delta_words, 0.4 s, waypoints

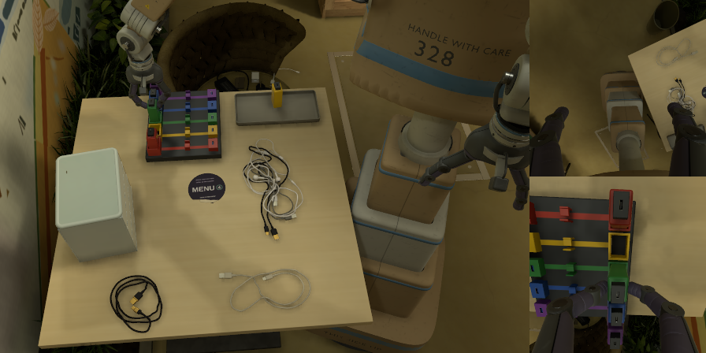R -298 1019 952, 0 100 0, -100 0 -8, 20, tips 0 -19 145, 0 18 146. L 342 667 440, 0 100 0, -95 0 30, 126, tips 0 75 146, 0 -74 147. Base. Camera 1124, 1 82 57, 100 -1 0

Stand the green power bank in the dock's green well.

R down 10 tipaway 0 close 15t500515494i500478491 L right 0 tipaway 0 B500500500
